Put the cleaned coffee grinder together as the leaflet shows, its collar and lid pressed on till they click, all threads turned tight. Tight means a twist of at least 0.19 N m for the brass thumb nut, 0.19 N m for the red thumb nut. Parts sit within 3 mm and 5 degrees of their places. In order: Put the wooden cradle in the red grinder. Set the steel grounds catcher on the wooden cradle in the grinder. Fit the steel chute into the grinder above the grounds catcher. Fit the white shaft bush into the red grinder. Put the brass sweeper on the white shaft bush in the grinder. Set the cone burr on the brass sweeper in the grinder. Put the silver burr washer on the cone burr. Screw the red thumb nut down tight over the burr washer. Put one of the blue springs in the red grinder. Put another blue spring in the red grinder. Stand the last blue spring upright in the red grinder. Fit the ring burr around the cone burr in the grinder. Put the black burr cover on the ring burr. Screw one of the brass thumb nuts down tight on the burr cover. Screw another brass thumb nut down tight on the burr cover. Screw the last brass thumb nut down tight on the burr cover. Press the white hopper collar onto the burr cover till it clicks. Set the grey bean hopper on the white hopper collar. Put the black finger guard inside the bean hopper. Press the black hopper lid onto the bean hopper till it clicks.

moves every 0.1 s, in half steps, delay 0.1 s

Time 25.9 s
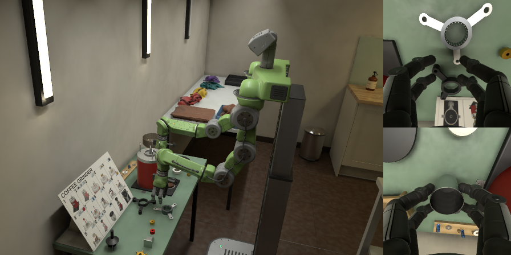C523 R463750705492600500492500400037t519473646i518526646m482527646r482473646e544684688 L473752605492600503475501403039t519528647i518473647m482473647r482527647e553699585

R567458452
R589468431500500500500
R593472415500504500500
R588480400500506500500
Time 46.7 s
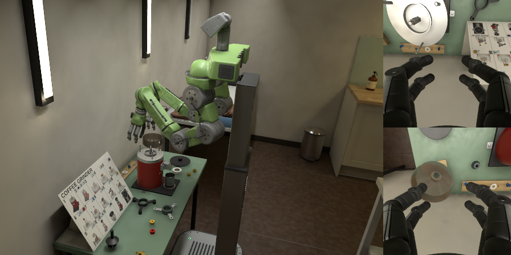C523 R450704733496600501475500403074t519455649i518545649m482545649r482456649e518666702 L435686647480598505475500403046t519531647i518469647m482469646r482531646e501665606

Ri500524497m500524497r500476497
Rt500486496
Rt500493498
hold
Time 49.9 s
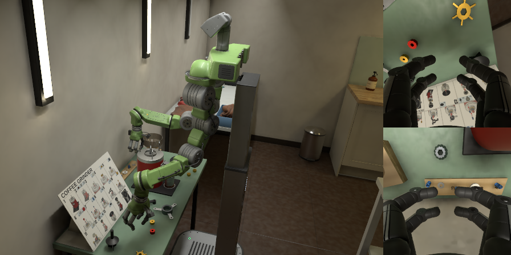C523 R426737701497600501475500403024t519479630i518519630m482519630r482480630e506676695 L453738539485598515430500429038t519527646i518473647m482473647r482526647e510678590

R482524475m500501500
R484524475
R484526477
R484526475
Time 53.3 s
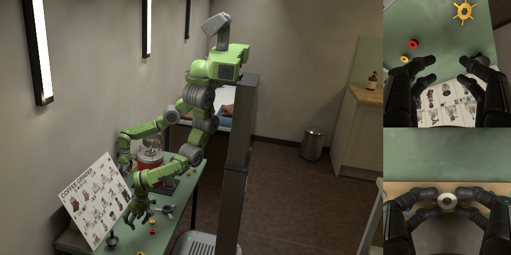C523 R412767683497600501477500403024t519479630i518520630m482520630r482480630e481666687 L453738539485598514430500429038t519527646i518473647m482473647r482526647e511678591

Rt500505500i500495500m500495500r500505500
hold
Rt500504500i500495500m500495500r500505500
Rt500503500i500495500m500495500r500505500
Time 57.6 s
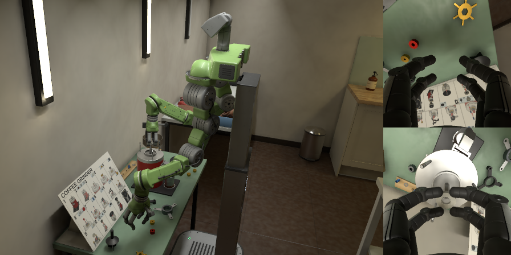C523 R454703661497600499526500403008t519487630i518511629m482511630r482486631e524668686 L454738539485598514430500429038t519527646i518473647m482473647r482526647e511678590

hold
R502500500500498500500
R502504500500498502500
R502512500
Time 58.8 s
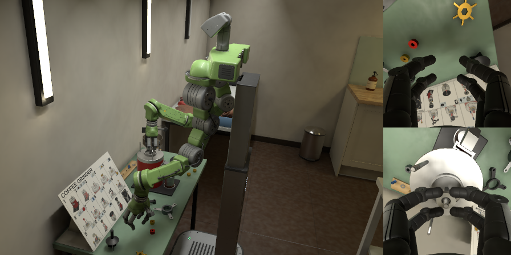C523 R454710661497600499527500404008t519487630i518511629m482511630r482486631e525671686 L453738539485598514430500429038t519527646i518473647m482473647r482526647e511678591

R502524502
R502530502
R502526502
R502516502
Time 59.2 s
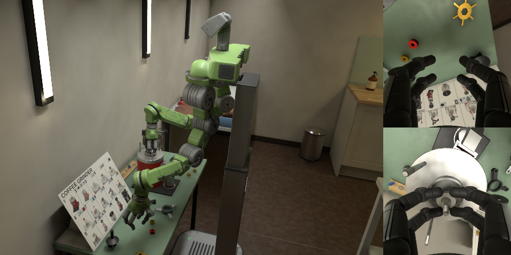C523 R454715661497600499527500404008t519487630i518511629m482511630r482486631e526673687 L453738539485598514430500429038t519527646i518473647m482473647r482526647e511678591

hold
hold
hold
Rt500501499i500499500m500498499r500503499
Rt500500501i500499500m500499500r500501500
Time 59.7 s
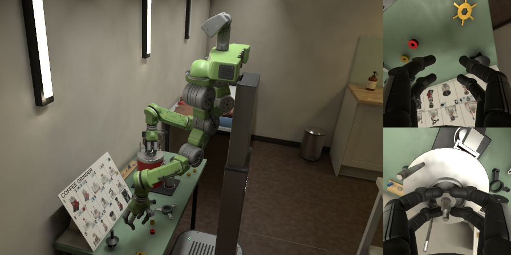C523 R454716661497600499527500404008t519487630i518511629m482511630r482486631e526674687 L453738539485598514430500429038t519527646i518473647m482473647r482526647e511678591

Rt500499500i500501500m500501500r500499500
Rt500498500i500502500m500502500r500498500
Rt500497500i500503500m500503500r500497500
Rt500497500i500503500m500503500
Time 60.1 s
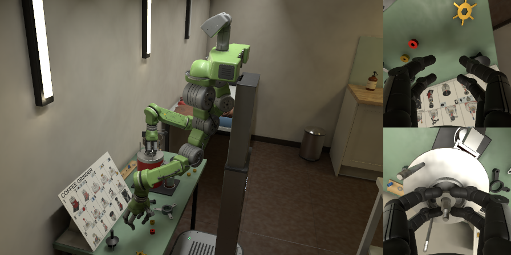C523 R454716661497600499527500404011t519486630i518512630m482512630r482485631e526674687 L453738539485598514430500429038t519527646i518473647m482473647r482526647e511678590

Ri500503500m500504500
hold
R502486502t500498501i500504501m500504501r500498500 L505506495500512500500
R502464502m500503500r500498499 L511518483500534500500
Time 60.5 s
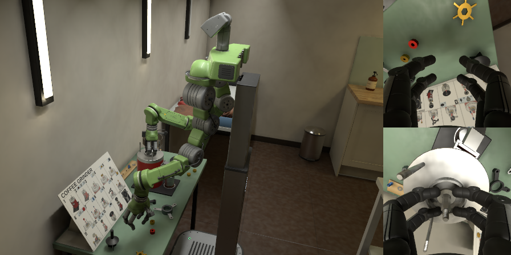C523 R454716661497600499527500404016t519483630i518516630m482516630r482483631e526674687 L453738539485598515429500429038t519527646i518473647m482473647r482526647e511678590

R502442500i500503501 L518530469500558500500
R502424500m500501500 L523540458500578502500
R500430508t500495500i500505500m500504500r500496500e496446499 L526546451500588502500e483498469
R498454525t500493500i500507500m500506500r500494500 L528548451498590500500
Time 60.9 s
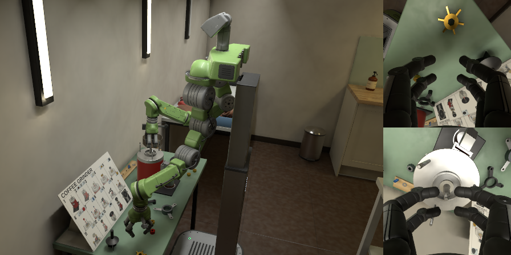C523 R454703661496600499527500404021t519481631i518519631m482519630r482481630e525669686 L457746532493598521405500467038t519527646i518473647m482473647r482526647e506677584

R493486551 L523542458498582500500
R485514579i500503500 L519534467498568500500
R482530601502502498500 L514520480498544500500
R483538613r500499500 L508506492498520500500
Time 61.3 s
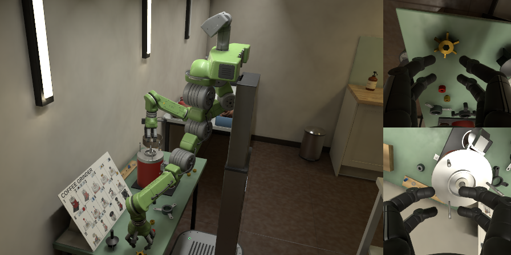C523 R451702673497600499527500404034t519475631i518525631m482524630r482476630e525664688 L462754524504598521402500521038t519527646i518473647m482473647r482526647e501676574

R485540614502500498500 L504500499
R487540614
R487542612502498500500
R486544610504500499500
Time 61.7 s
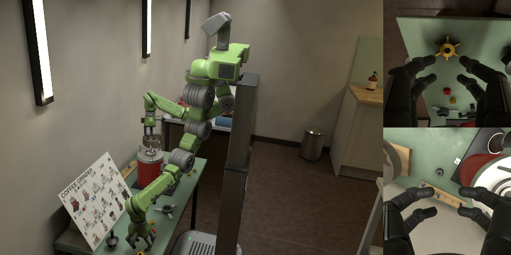C523 R448710697499600499527499404034t519475631i518525631m482525630r482475630e523667692 L462755523505598521403500525038t519527646i518473647m482473647r482526647e500676573

R487538597504500499500
R491530578502500500500
R495520550
hold
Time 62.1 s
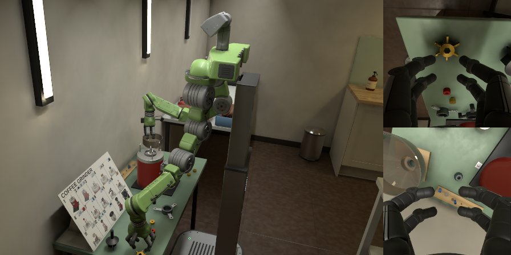C523 R445718715500600499527499404034t519475631i518525631m482525630r482475630e519669697 L462755523505598520403500525038t519527646i518473647m482473647r482526647e500676573

hold
R502498500
hold
L502510502
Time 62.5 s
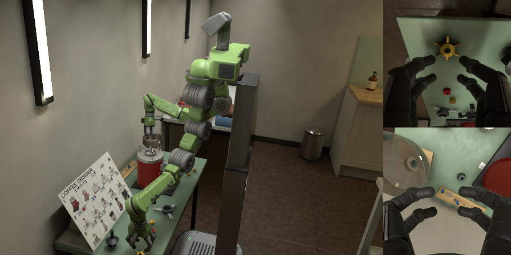C523 R445719716500600500527500404034t519475631i518525631m482525630r482475630e519669697 L462755523505598520403500525038t519527646i518473647m482473647r482526647e500676573

L503528503
L502538502500498500500
L502540502
L502530500
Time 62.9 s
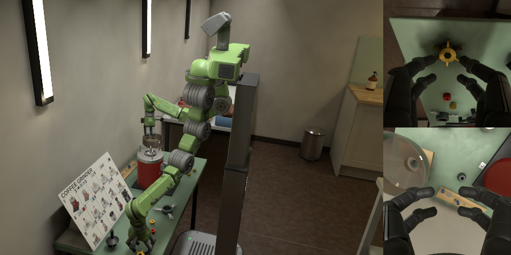C523 R445719716500600500527500404034t519475631i518525631m482525630r482475630e519669697 L462761523505598521403500525038t519527646i518473647m482473647r482526647e500677572

L502514502498500500500
hold
hold
Lt500495500i500504500m500506500r500495500
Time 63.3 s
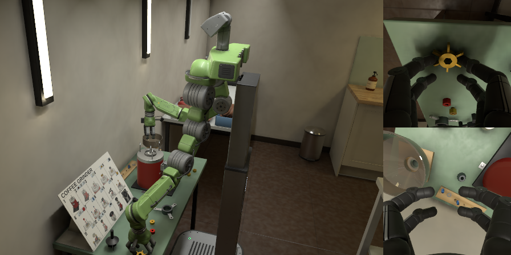C523 R445719716500600500527500404034t519475631i518525631m482525630r482475630e519669697 L462764523505598520403500524038t519527646i518473646m482473647r482526647e499677571

hold
Lm500506500r500495500
Lt500495500i500504500m500505500r500495500
Li500504500
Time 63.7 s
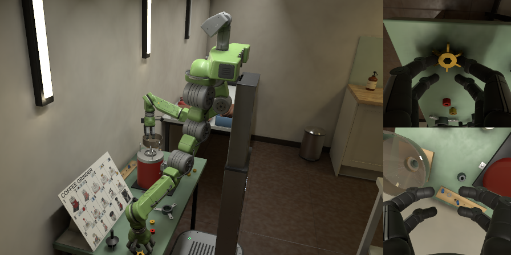C523 R445719716500600500527500404034t519475631i518525631m482525630r482475630e519669697 L462764523505598520403500524031t519523647i518476646m482479647r482522647e499677572

Lt499500500i500504500
Lt500497499i500504499m500504499r500496499
Lt500494498i500509497m500509497r500492497
Lt500489497i500513496m500513495r500488495
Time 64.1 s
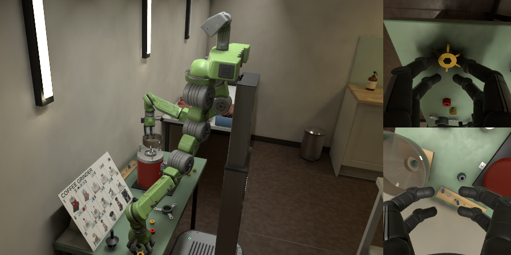C523 R445719716500600500527500404034t519475631i518525631m482525630r482475630e519669697 L462764523505598520403500524028t519522647i518478646m482483647r482517646e499677572

hold
Lt500489496i500513496m500507497r500493497
Lt500490497i500514496r500496499
hold
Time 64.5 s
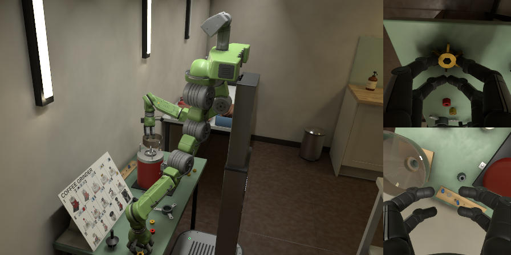C523 R445719716500600500527500404034t519475631i518525631m482525630r482475630e519669697 L462764523505598520403500524026t519521646i518478646m482494642r482507642e499677572

Lr500498500
hold
L501488504
L498468509t500491497i500512497m500501500r500499500
L487452525500502500500t500493498i500509497m500498501r500502501
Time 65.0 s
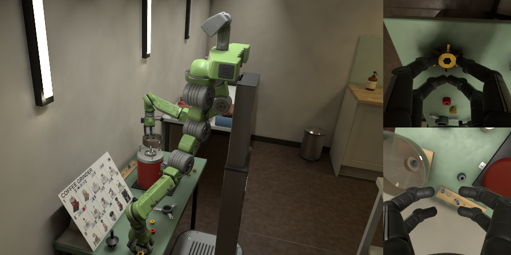C523 R445719716500600500527500404034t519475631i518525631m482525630r482475630e519669697 L462762524505598520403500524026t519521647i518479646m482493642r482507643e500677572

L474450557500506500500t500494498i500507498m500496502r500504501
L460452587502508500500
L452454605502510500500m500498501
L450454612502510500500t500493498i499510497m500501500r500499500
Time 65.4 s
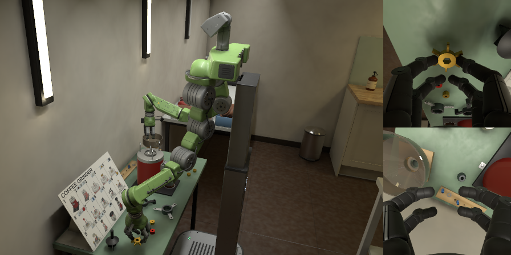C523 R445719716500600500527500404034t519475631i518525631m482525630r482475630e519669697 L456752537506598520404500528027t519521647i518478647m482490644r482510644e502677580

L450454614502508500500t500492497i499512496m500503498r500497499
L452452614504508499500i499513496m500504498r500496499
L455452615504508501500i499512496m500502499
L457450615504508501500i499512497r500499500
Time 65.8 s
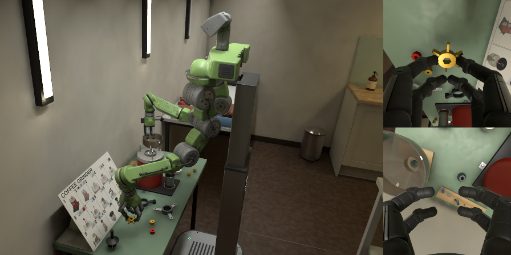C523 R445719716500600500527500404034t519475631i518525631m482525630r482475630e519669697 L446743560508598519406501535026t519520646i518478646m482493643r482508643e505677589

L457450617504506499500
L459448618504506499500
L466448619i499511497
L470448618504504501500t500493498i499510497m500499501r500501500
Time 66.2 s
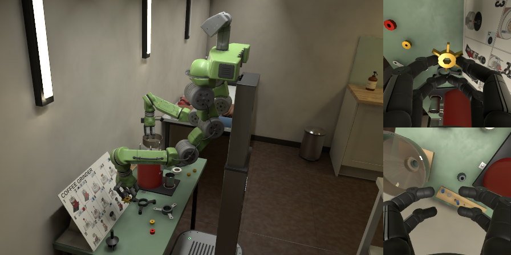C523 R445719716500600500527500404034t519475631i518525631m482525630r482475630e519669697 L437733584509598520408501539026t519520646i518478647m482493643r482508643e505675593

L476446618i499510497
L482442617502502500500t500494498i499509497r500502500
L490438619i499509497m500499500
L498436617i499508498m500498501r500502501
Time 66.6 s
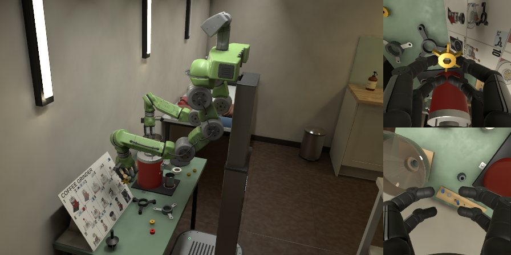C523 R445719716500600500527500404034t519475631i518525631m482525630r482475630e519669697 L432722608510598520409501541027t519521647i518478647m482492644r482509643e503673596

L510434615502496502500i499509497m500499500
L520432614500494502500t500493498i499511497m500501500r500499500
Re498502500 L530432612500492500500i499511496m500502499r500498499e497472521
L540436610500492500500i499511497
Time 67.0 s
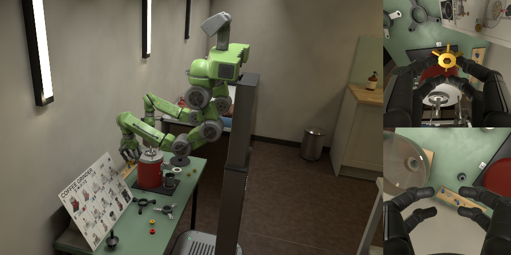C523 R445719716500600500527500404034t519475631i518525631m482525630r482475630e519669697 L435709632508598519408500538027t519521647i518478647m482491644r482510644e501670599

L549440608500490500500i499510497r500499500
L561452607500486500500i499509497m500499500
L569462603502484500500i499509497r500501500
L566482590502484500500i499509497r500501500
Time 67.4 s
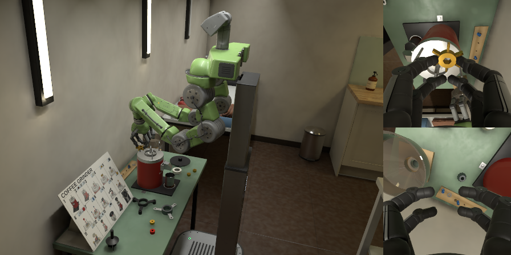C523 R445719716500600500527500404034t519475631i518525631m482525630r482475630e519670697 L445698655506598519405500530027t519521647i518478646m482492643r482509644e501666604

L554502564502488498500t500494498i499508497
L535512537502492498500t500493498i499510497
L516508515t500492498i499511497m500502500r500498500
Lt500491497i499513496m500503499r500497499
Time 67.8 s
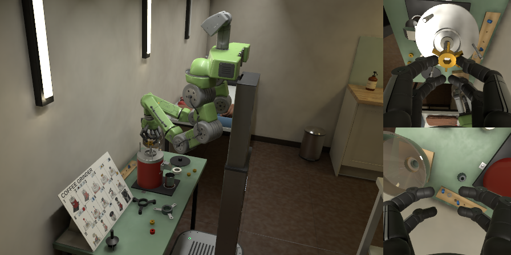C523 R445719717500600500527500404034t519475631i518525631m482525630r482475630e519670697 L455698666505598520403500522027t519521647i518478646m482491644r482510644e503669607

Li498513496
Lt500493498i498510497m500500499r500501500
Lt500494498i498508498m500497501r500503501
Lt500495498i498507498m500496501r500504501
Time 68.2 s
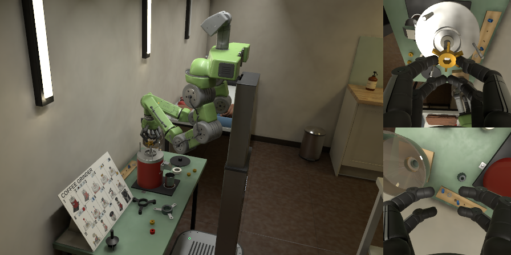C523 R445719716500600500527500404034t519475631i518525631m482525630r482475630e519670697 L455698667505598520403500522026t519521647i518478646m482493643r482508643e503670607

L502500498i498507499m500496502
Li498508498m500499501r500501501
Lt500491498i498512496m500504499r500496499
Lt500491497i498515495m500506497r500494498
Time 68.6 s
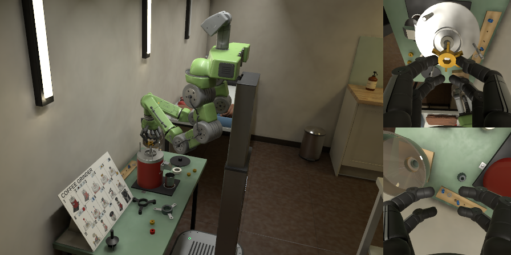C523 R445719717500600500527500404034t519475631i518525631m482525630r482475630e519670697 L455698666505598520403500522027t519521647i518478647m482489645r482511644e503670607

Li498514495
Lt500494498i498510497m500499500r500501500
L503500497t500495499i498508498m500496502r500504502
L503504497500500502500i498507498m500495502r500505502
L503512497i498507498r500503501
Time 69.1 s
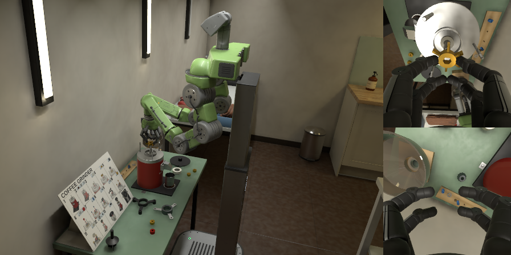C523 R445719716500600500527500404034t519475631i518525631m482525630r482475630e519670697 L455698666505598520403500522027t519521647i518478646m482492643r482509643e503670607

L502520500t500495498i498506498r500502500e503508495
L502528498t500496499i498505499m500498501r500502501e507506494
L502528498i498504499m500498501r500503501
L502518498t500495498i498508498m500501500r500499500
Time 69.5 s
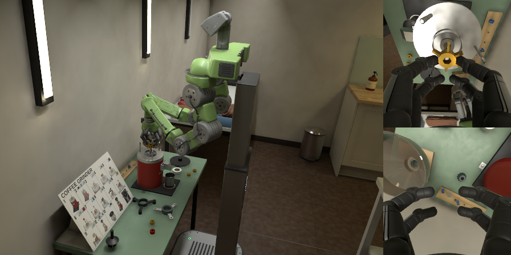C523 R445719716500600500527500404034t519475631i518525631m482525630r482475630e519670697 L455702666504598520403500522027t519521647i518478647m482488645r482512645e504672606

L502504500t500494498i498508497
Lt500495498i498507497r500499499
Li498508498r500499500
L502500500t500494498i498508498r500499499
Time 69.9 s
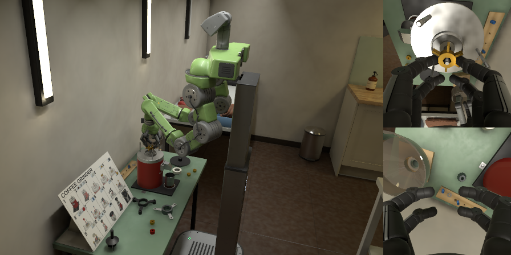C523 R445719716500600500527500404034t519475631i518525631m482525630r482475630e519670697 L455705666504598520403500522027t519521647i518478646m482489645r482512645e505673605

L502514500t500492498i498511497m500504499r500496499
L502528500t500492497i498512496m500504498r500496498
L502532498t500491497i498512496m500504498r500496499
L502528500t500493498i498510497m500501500r500499500
